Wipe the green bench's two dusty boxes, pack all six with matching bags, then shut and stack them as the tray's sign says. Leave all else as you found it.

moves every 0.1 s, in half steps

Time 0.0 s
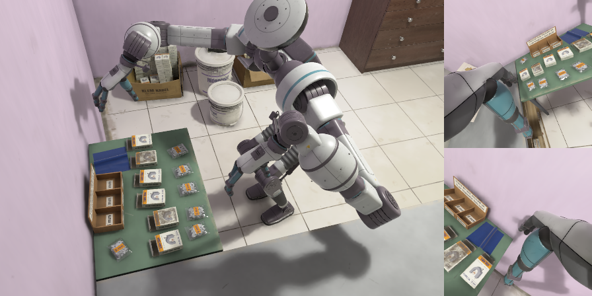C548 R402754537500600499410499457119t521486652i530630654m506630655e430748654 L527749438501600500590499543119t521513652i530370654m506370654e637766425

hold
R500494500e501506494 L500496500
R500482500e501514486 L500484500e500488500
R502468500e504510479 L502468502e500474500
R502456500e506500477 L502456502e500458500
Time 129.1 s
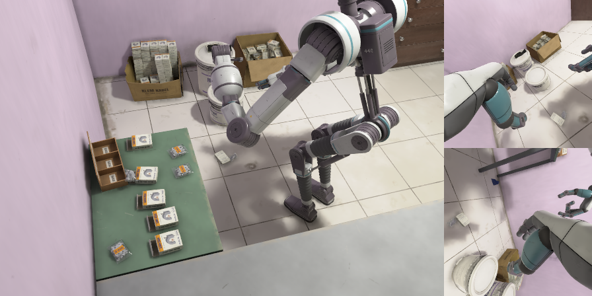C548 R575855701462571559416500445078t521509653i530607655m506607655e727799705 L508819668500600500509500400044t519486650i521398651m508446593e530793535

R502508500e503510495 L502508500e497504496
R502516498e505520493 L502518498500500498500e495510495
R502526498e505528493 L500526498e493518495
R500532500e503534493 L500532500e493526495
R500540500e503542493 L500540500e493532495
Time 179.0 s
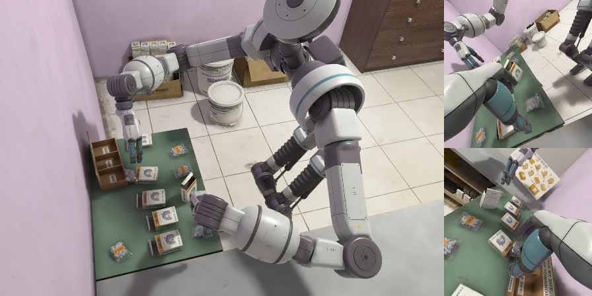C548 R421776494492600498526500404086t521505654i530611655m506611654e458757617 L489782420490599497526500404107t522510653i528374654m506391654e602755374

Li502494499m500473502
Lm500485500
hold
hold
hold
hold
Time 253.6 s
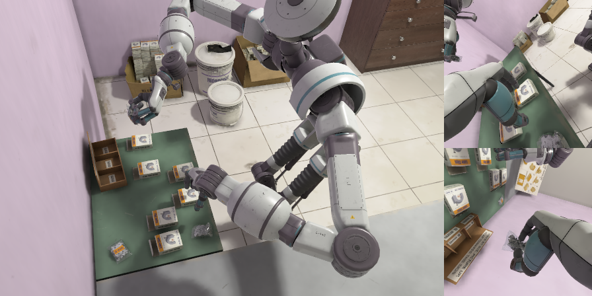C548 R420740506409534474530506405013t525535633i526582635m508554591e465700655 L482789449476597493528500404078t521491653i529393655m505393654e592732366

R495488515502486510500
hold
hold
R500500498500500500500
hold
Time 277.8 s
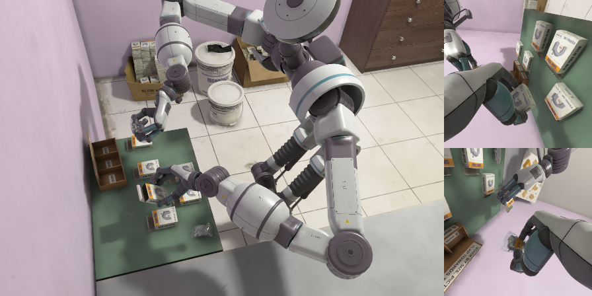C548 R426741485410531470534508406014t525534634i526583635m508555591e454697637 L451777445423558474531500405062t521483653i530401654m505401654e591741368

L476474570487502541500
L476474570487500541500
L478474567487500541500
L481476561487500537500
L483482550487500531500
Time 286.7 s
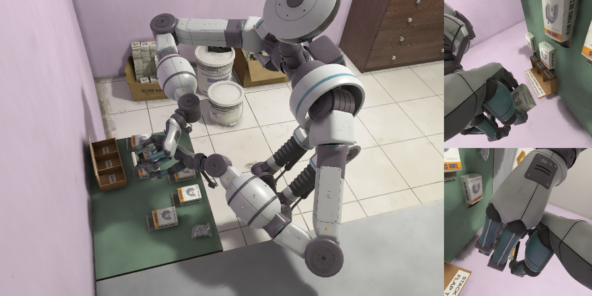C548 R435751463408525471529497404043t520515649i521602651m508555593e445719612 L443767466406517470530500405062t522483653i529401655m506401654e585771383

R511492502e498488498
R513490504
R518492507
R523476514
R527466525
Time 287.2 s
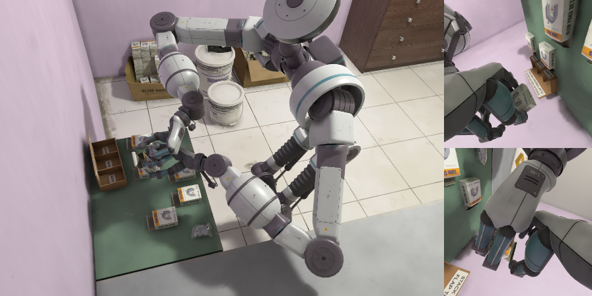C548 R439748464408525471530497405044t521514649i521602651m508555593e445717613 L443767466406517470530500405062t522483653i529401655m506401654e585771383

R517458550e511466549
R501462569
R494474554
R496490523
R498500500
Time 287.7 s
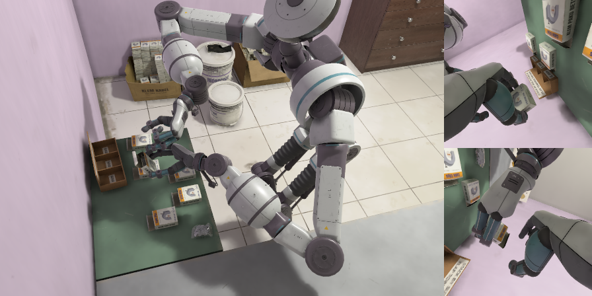C548 R441740476408525470530496405044t521514649i521602651m508555593e448711624 L443767466406517470530500405062t522483653i529401655m506401654e585771383

Lt499486499
hold
hold
hold
R500500502
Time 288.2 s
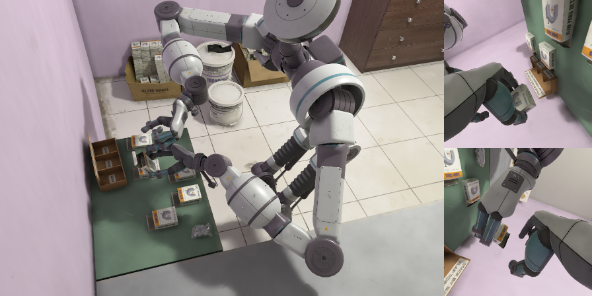C548 R441740475408525471529497405044t521514649i521602651m508555593e448711624 L443767466406517470530500405062t521483653i529401655m506401654e585771383

R500500502
hold
hold
R497510519505500483500t501499501i500501502 L500510500503500485500
R493522538512502465500t502496504i500505504 L500522498510502468500
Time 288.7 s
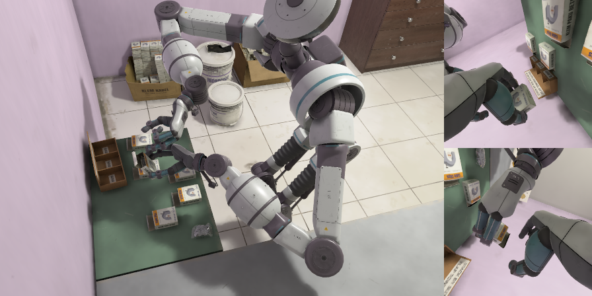C548 R441741477409529471529497404044t521514650i521602651m508555593e449711626 L443768466407520470530500405062t521483653i529401655m506401654e584770382

R486532558515502450500t503495503e524438563 L497530496515502450500
R485540570518500444500t503496502 L495538495518502442500t501486499
R482544579519500439500t501498501 L495540495517502438500
R483550585519500439500t498500501 L495542495517502440500
R482556589518502442500t497500500 L495540495518502442500
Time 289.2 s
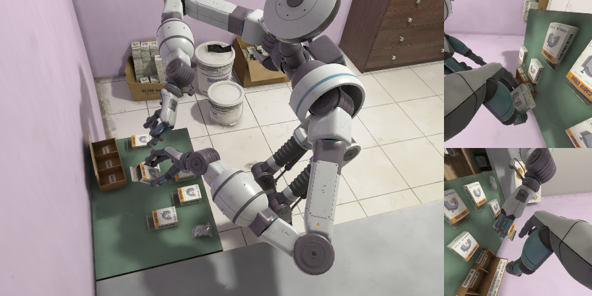C548 R438754494432570479528499404052t523508653i521607655m508555593e457696642 L443779465426564477529499404062t521483653i529401655m506401654e570754375

R481560593516502446500e539456558 L493540493518502442500
R482564597515502452500 L491542494517502440500
R480568601513500459500 L491544494519502437500
R486570596510500468500 L491552498516502446500
R487558582506500478500 L493556497513502459500
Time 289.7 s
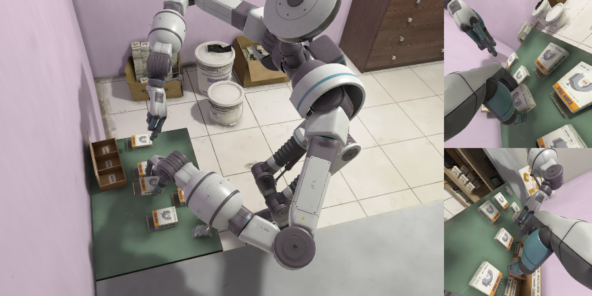C548 R435769517460591488527499404052t522508653i521607655m508555593e467693657 L443790464463592489527500404062t521483653i529401655m506401654e555749378

R492538552504500489500e522512530 L498560498508502476500
R498516523 L500556498t502487499m500504500
L502542498t501494500i500504500m500502500
L500522498t499500500i500499500m500500499
Lt499500500m500499500
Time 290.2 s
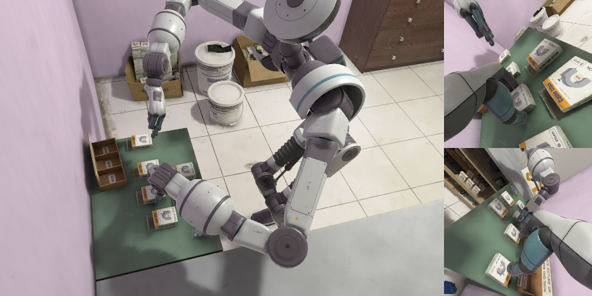C548 R434776526467594490527500404052t522508653i521607655m508555593e470694661 L444804463476597494526500403064t521485654i529401655m506400654e553754380

Lt499500500i500499500
Lt500501500m500499500
Lt500501500i500499500m500499500
R500500500 Lt500505500i500495500m500495500
Lt501507500i500492500m500494500
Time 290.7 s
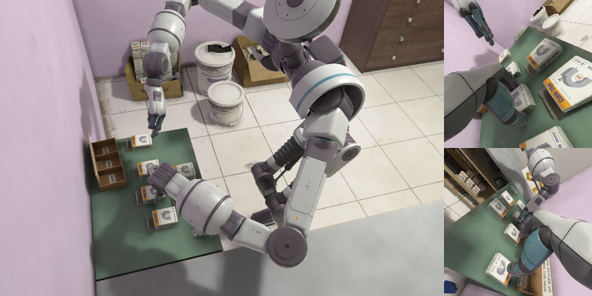C548 R434776526467594491527500404052t522508653i521607655m508555593e470694661 L443803464476597494526500403069t520487654i529398655m506397654e553754381

Lt501505500i500495500
Lt501502500
hold
hold
hold
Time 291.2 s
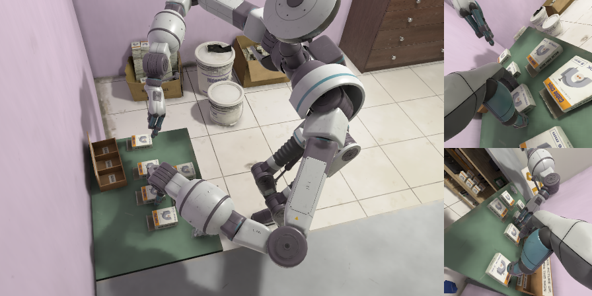C548 R434776526467594491527500404052t522508653i521607655m508555593e470694661 L443803464476597494526500403079t521492654i529393655m506393654e553754381

hold
hold
R500500498 Lt500499500
hold
R500500498
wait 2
R476524511501504494500 L502466500
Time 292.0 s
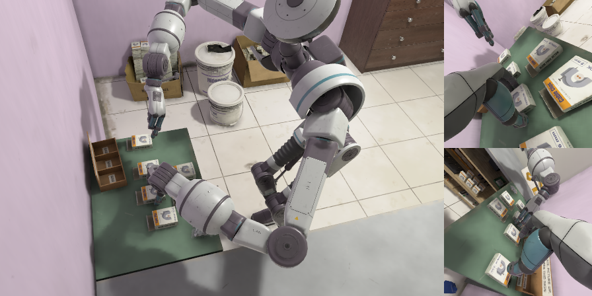C548 R434776526467594491526500404052t522508653i521607655m508555593e470694661 L443803464476597494526500403078t521491654i529393655m506393654e553754381

R451548521504508487500 L511438492500500498500i500501500m500502500
R438562528503510485500 L536436463501504494500t500496500i500505500m500505500e525456471
R445554523504508487500 L567462436502508487500
R466534513 L588478414503510485500t500496500
R488510502502502498500 L597486411503510483500
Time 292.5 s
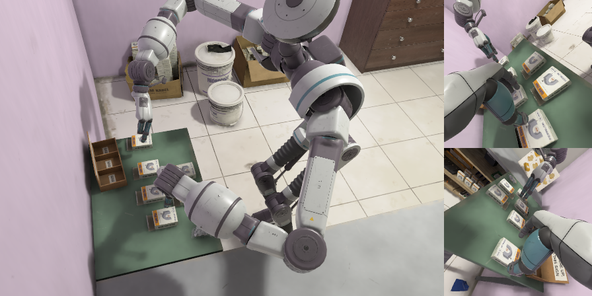C548 R422788531476597495521500402052t521508653i521607655m508555593e467700658 L457792451483598496521500402069t522487654i529397655m506397654e563745373

L597492409503510483500t500494500i500504500m500502500
L595492411503510483500t500499500i500501500m500501500e586454470
L593494411503512483500e583450474
L591492412503512483500m500499500
L579494424501510486500
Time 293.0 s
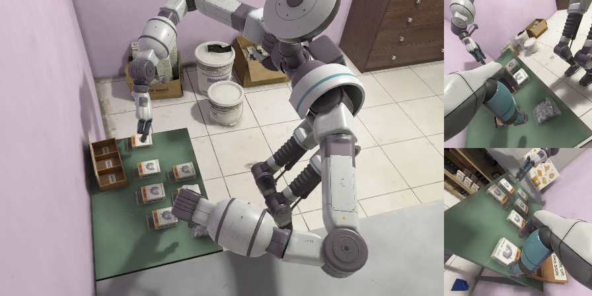C548 R422788531476597495520500402052t522508653i521607655m508555593e467699658 L481789429495600500511500401067t522486654i529399655m506398654e585734366

L562498441502506487500
L535498467500504492500
L514500485
hold
hold
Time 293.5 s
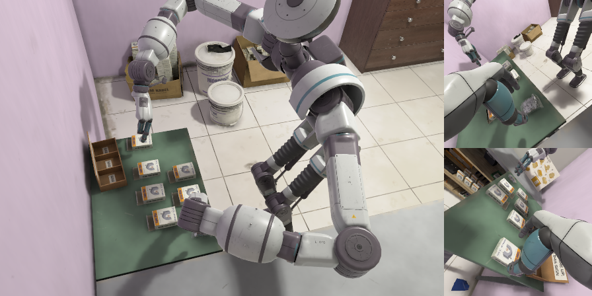C548 R422788531476597495520500402052t522508653i521607655m508555593e467700658 L488789423499600500509500400067t522486654i529399655m506398654e592730365

hold
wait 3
L502500500
hold
hold
hold
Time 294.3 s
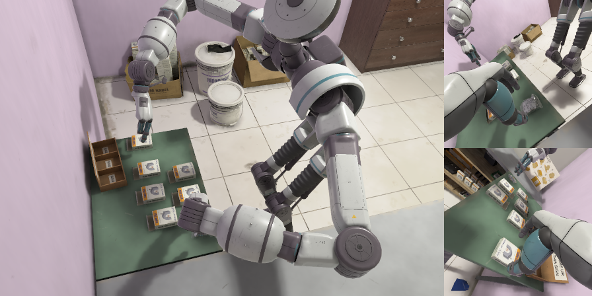C548 R422788531476597495520500402052t522508653i521607655m508555593e467699658 L488789423499600500509500400067t522486654i529399655m506398654e592730365

Lt500501500i500498500m500501500
Lt500507501i499491501m500512497
Lt500516501i496484501m501536476
Lt500520500i493477499m502543453
Lt500520497i494485498m502530448
Lm502512466
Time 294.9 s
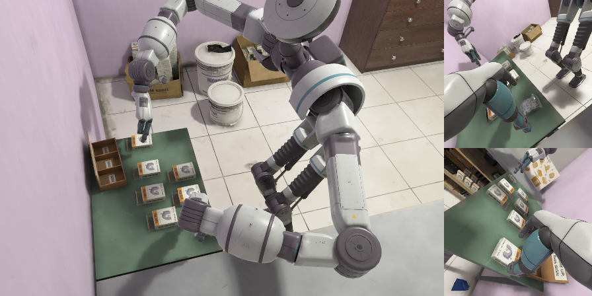C548 R422788531476597495520500402052t522508653i521607655m508555593e467699658 L488789423500600500509500400078t521508654i523375654m508443609e592730365

Li499496499
Lm500501495
hold
Ri500501500
Rt500496500i501506500m500500509 Lm500500499
Rt500489501i504513501m498511535
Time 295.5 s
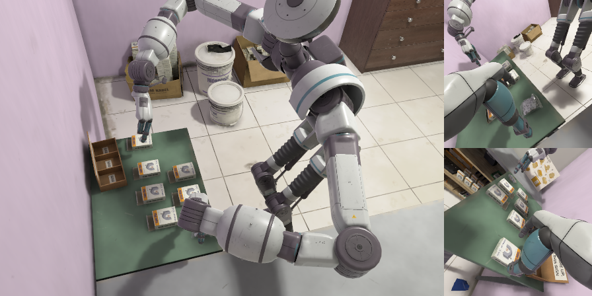C548 R422788531476597495520500402053t521508653i522609655m508554595e467699658 L488789423500600500509500400085t521514652i522371653m508446593e592730365

Rt500482499i507515500m497544555
Rt500483498i507515498m498572547
Rt500489498i505510498m499563524
Rm501530504
Rm500511500
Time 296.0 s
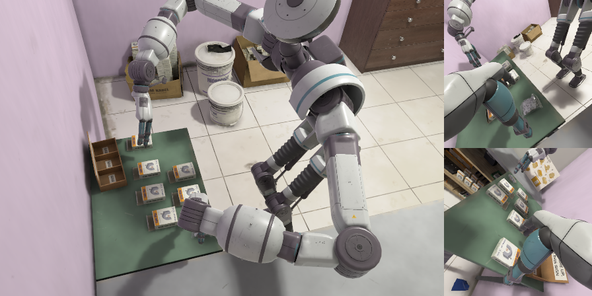C548 R422788531476597495520500402119t521487652i530630653m506626655e467699658 L488789423500600500509500400085t521514652i522371653m508446593e592730365

hold
Lt500492502i499502501
Lt500488502i499505502
Lt500486501i499508501
Lt500488500i500510501
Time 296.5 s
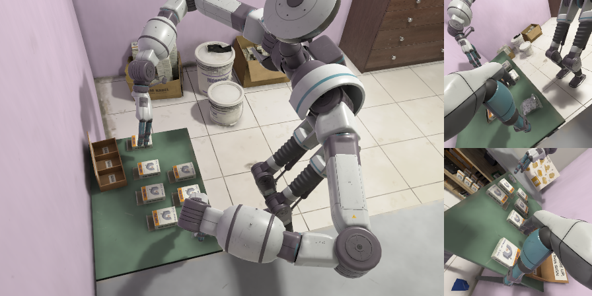C548 R422788531476597495520500402119t521486652i530630653m506630655e467699658 L488789423500600500509500400070t522502654i521377655m508446593e592730365

Lt500490500i500510500
Lt500490500i500507499
Li500507499
Lt500495499i500508500
Lt500496496i500509496
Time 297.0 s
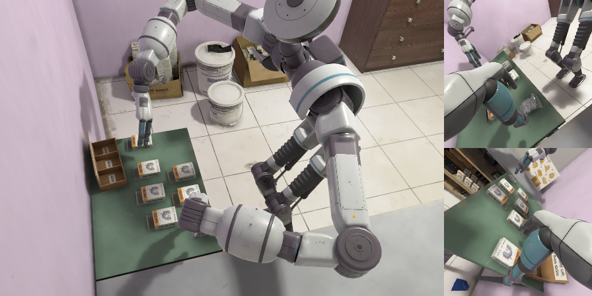C548 R422788531476597495520500402119t521486652i530630653m506630655e467699658 L488789423500600500509500400049t522489653i521392655m508446593e592730365

Lt500496500i500502500m500500499
Lt500501500i500501500m501500500
Lt500500499i500501499m500500501
Lt500497501i501508499m500500499
Lt500491501i501511499m500501496
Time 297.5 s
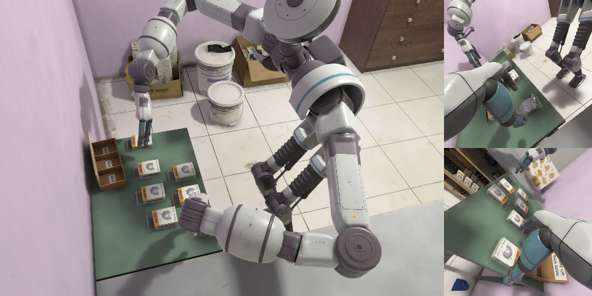C548 R422788531476597495520500402119t521486652i530630653m506630655e467699658 L488789423500600500509500400041t522485652i522400653m509446592e592730365

L500512500t500502501i500499499m499500500
L498544500t500502498i500496500m500500502
L498574502t500501500i500499500m500500501
L500578500t500493500i500507499m501500496
R500500500 L500562500t500502499i500500496m500500501
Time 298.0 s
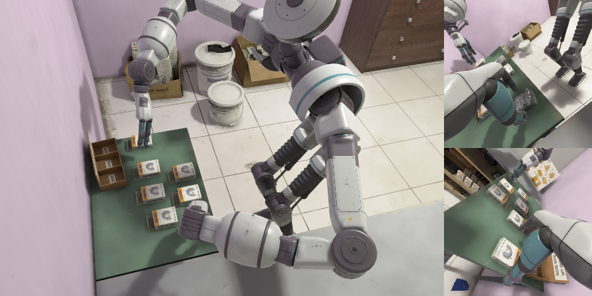C548 R422788531476597495520500402119t521486652i530630653m506630655e467700658 L488802423500600500509500400035t522481652i522404652m509446590e592734366

L500534500t500501493i500498494m500500502e498504500
Lt500503500i500496501m500500502
L500500500t500504501i500497500m500500501
Lt500501499i501502494
L500506500t500497493i501504492
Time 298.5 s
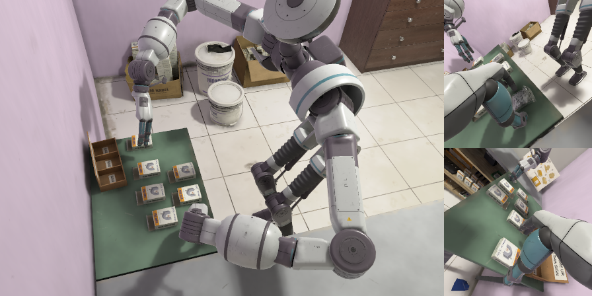C548 R422788531476597495520500402119t521486652i530630653m506630655e467700658 L488805423500600500509500400040t522485649i523402645m509446593e591735366

L500508500t501495490i501504492
L500510500t501495491i501504492
L500510500t501496491i501504493
L500512500t501496492i501503496
L500514500t501496495i500502499
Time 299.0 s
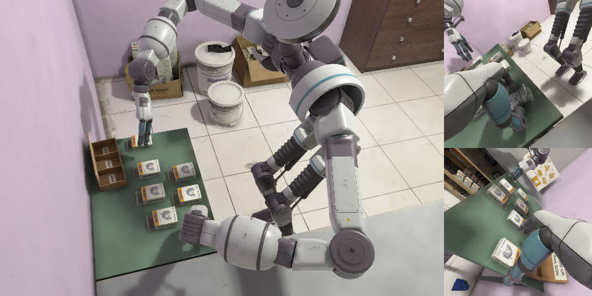C548 R422788531476597495520500402119t521486652i530630653m506630655e467700658 L488808423500600500509500400029t524477635i525409635m509446593e591736366

L500512500t500497499i500501500
L500510500t500500502i500503499m500500499
L500508498t500501499i500502500
Lt500497498i500503500
hold
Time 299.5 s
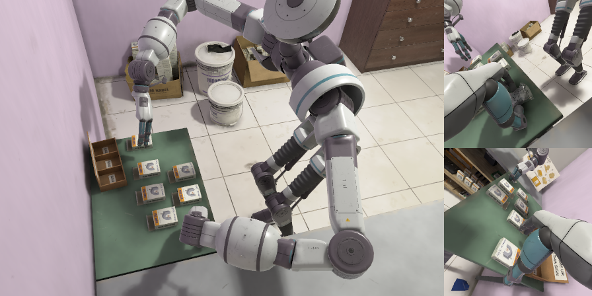C548 R422788531476597495520500402119t521486652i530630653m506630655e467700658 L488810423500600500509500400025t524474633i525411635m509446592e591737367

hold
hold
Lt501496499i501504499m500500498
L500502500t501494499i501507498m500501496
Lt501493499i501507498
Lm500500496
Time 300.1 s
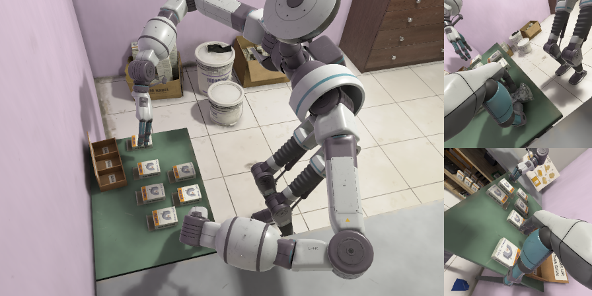C548 R422788531476597495520500402119t521486652i530630653m506630655e467700658 L488810423500600500509500400015t525468632i526417633m509447589e591737367

Lt500498500i500502500m500500496
Li500501501m500500496
Lm500500496
Li500501501m500499497
Rt500505501i500499500
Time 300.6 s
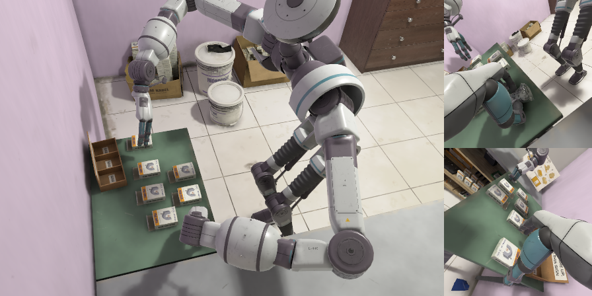C548 R422788531476597495520500402119t521486652i530630653m506630655e467700658 L488810423500600500509500400013t525466632i526419634m509446583e591737367

Rt500510502i500496501m500496500 L500476500t500500501m500499501
Rt500512501i500493501m500493500 L500442500m500500503
Rt500512501i500491501m500490500 L492410501499500506500m500500504
Rt500511500i500490500m500489500 L483398509496498513500m500500504
Rt500505500i500490500m500489500 L472404513494498523500m500500503
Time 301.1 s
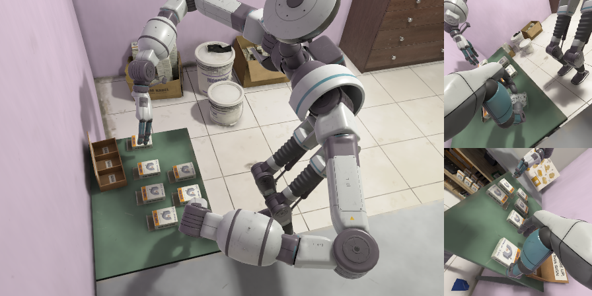C548 R422788531476597495520500402096t521503654i530618655m506619655e467700658 L486794424495600499509499400013t525466633i526419635m509446587e593732365

Rt500504500i500490500m500489500 L463422517492498532500i500498501m500500506e513470493
Rt500504500i500496500m500495500 L457438520493496538500t499503500i499495501e515474495
Ri500496500m500495500 L453442521491496540500t500505500i499494500m500500504e514482497
R500524500t500502500i500499500m500499500 L455444521491496540500t500504500e514486497
R498556500t500499500i500501500e490514488 L455442519491498540500e510486498
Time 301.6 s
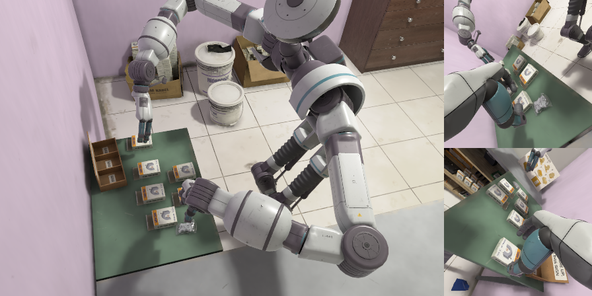C548 R422789531476597495520500402080t521508653i530609655m506609655e467700658 L474777428465593490513495401020t524470633i525413635m509446593e595726364

R500576500t500501500i500498500m500499500e487522484 L455444519491498540500
R496564499t500504500m500498500e490518488 L453444519491496540500
R500544500t500499500i500501500m500499500 L453448521491496540500
Rt500501500i500499500m500497500 L455448523491498540500
Rt500504500i500495500m500494500 L455446521491498540500
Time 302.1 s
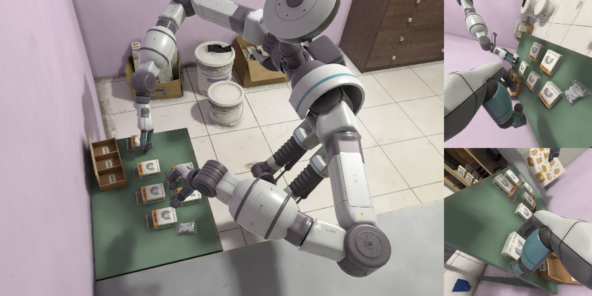C548 R422802531476597495520500402079t521509654i530609655m506607655e465704655 L461762433437575482518492402021t524471633i525413635m509446593e596725364

Rt500508500i500491500m500491500 L453446521491498540500
Rt500511500i500490500m500489500 L451448521491496540500
Rt500510500i500490500m500495500 L451450519491496540500
Rt500499500i500500499m500499500 L451450519491496540500
Rt500504499i500498499m500498499 L451450523491498540500
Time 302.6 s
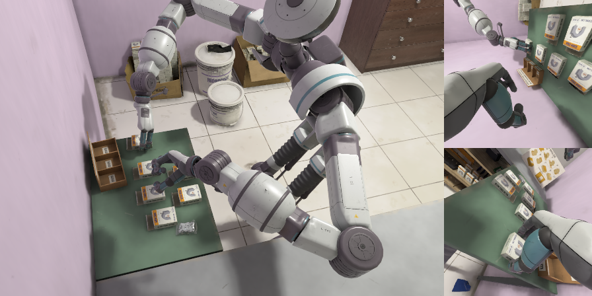C548 R422802531476597495520500402064t522515654i530599655m506599655e465704655 L448747437416548475524492403021t524471633i525413635m509446593e591730365

R500476498t500510499i500495500m500496499 L452464539492498532500
R501440494499500504500t500513499i500493500 L455480561494498523500
R508426478497500515500 L463498574497498515500
R519438458493498528500t501514499i500491499m500493499e502468502 L474510576
R526458442491496536500e494482491 L486510554
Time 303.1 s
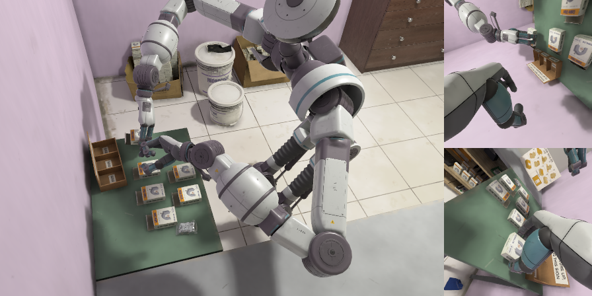C548 R423790527467594493520500402062t521516653i530599655m506599655e466699656 L437742452409531472527492404021t524471633i525413635m509446593e576745371

R525464438489496539500e498520498 L492506524
R525470440489496539500e497552496
R525472440489496539500e495564493
R525472438489496541500
R523470437490496543500
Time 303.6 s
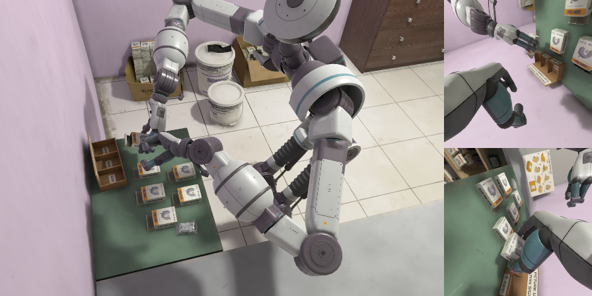C548 R429781511439577484524499403062t522516653i530598655m506598655e464709654 L437743455409531472527492404021t524471633i525413635m509446593e573748372

R523472437488496543500
R525472436488494543500
R525472438488496543500
R523474439490496543500
R523476437490496543500e483562450
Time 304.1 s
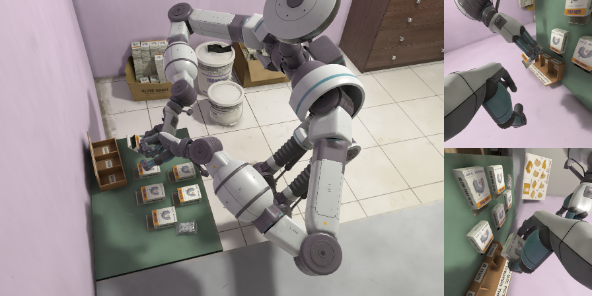C548 R434773495416549475528499404062t522516653i530598655m506598655e460726645 L436743455409531472527492404021t524471633i525413635m509446593e573748372

R521474437490496543500
R521474439489496541500
R519480448491496536500
R513486463493498526500
hold
